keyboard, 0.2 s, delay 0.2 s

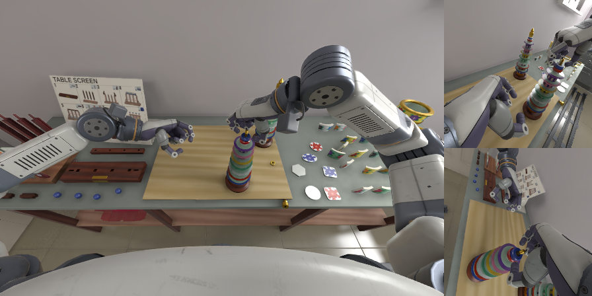R 67 312 283, -1 100 3, -85 -3 53, 24, tips 17 20 107, 16 74 108, 6 44 72, -10 41 63, -21 39 57. L -105 360 282, 66 67 -34, -47 1 -88, 20, tips 16 -22 106, 17 -71 108, 7 -43 74, -10 -40 66, -21 -39 59. Base. Head 0 52. Camera 600, 0 79 62, 100 0 0

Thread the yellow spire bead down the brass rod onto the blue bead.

R> d12 r7 w18 x1 ring 0 -1 1 little 0 0 1 L> x1
